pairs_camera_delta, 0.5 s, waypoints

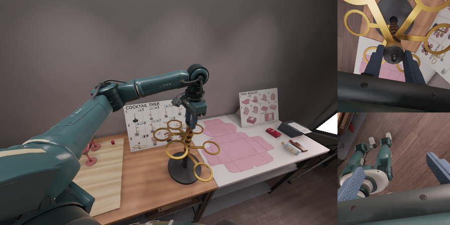R 305 171 85, 0 83 56, 90 24 -35, 110. L 94 47 492, 0 83 56, -37 -53 77, 34. Base. Head 25 34. Camera 661, 0 -83 -56

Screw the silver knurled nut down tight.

R: position x=+0 y=+0 z=+0 | L: position x=+0 y=-1 z=+1 rotation rx=+0.0 ry=-10.7 rz=-8.0 grip=+15 | base forward=+0 left=+0 turn_left=+0.0
